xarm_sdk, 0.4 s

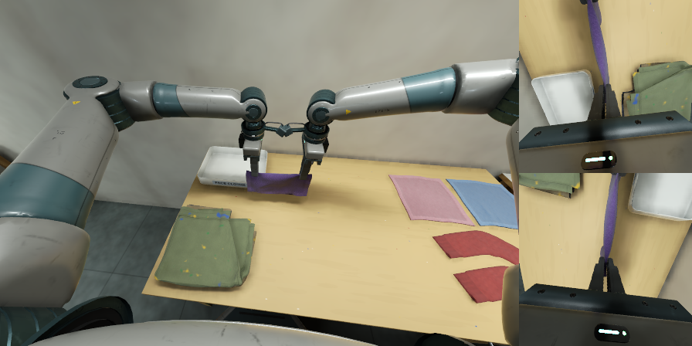R 563 -110 996, 0 0 -100, 100 -1 0, 8. L 562 66 996, 0 -1 -100, -100 1 0, 4. Base. Head 5 48. Camera 136 13 1472, 66 6 -75, 9 -100 0
right.set_servo_cartesian([563.0, -110.2, 996.3, -180.0, 0.1, 89.5])
right.set_gripper_position(51)
left.set_servo_cartesian([561.9, 66.5, 995.7, 180.0, -0.3, -90.6])
left.set_gripper_position(26)
base.move(0.0, 0.0, 0.0)
head.move(5.1, 48.0)

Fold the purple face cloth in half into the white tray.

right.set_servo_cartesian([563.0, -113.4, 995.9, -180.0, -0.2, 89.5])
right.set_gripper_position(31)
left.set_servo_cartesian([562.0, 63.2, 995.8, 180.0, 0.0, -90.6])
left.set_gripper_position(7)
base.move(-0.1, -1.9, 0.0)
